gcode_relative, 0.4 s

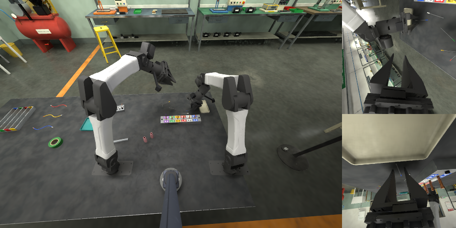R 457 -163 14, -15 48 -87, -96 -29 0, 26. L 459 -11 233, 26 -79 -56, 18 61 -77, 26. Head 0 52. Camera -85 0 638, 62 0 -79, 0 -100 0

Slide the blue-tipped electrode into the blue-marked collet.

T1 G91 G1 X1.0 Y0.1 Z-0.1 A0.8 B-0.1 C-0.3 S0.0
